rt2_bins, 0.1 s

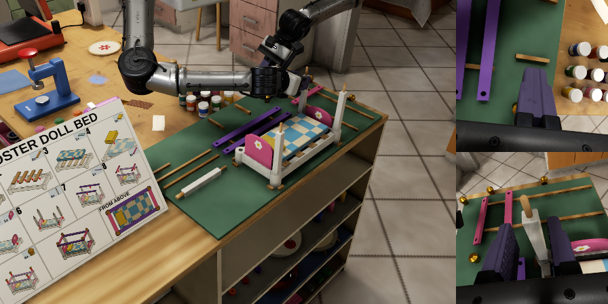R 511 -10 180, -13 93 -35, 99 14 -1, 33. L 374 -36 151, -9 -60 -79, -97 -12 21, 0. Base. Camera 1293 -849 817, -63 46 -63, 59 81 1

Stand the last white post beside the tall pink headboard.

0 129 121 135 115 127 128 166 128 128 128 128 128 128 255 128 128 128
